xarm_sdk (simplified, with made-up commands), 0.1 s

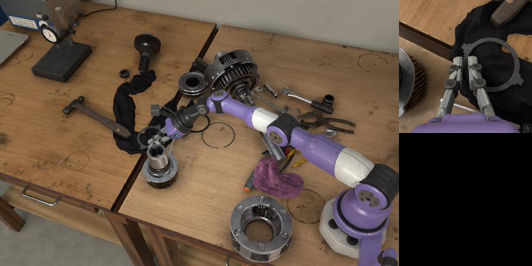R 580 -79 18, 67 35 -65, 48 -88 2, 7. Camera 183 467 860, 26 -58 -77, -94 -35 -5
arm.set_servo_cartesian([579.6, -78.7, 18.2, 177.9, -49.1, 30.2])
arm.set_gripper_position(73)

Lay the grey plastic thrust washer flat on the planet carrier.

arm.set_servo_cartesian([579.6, -78.7, 20.2, 177.9, -49.0, 30.2])
arm.set_gripper_position(59)
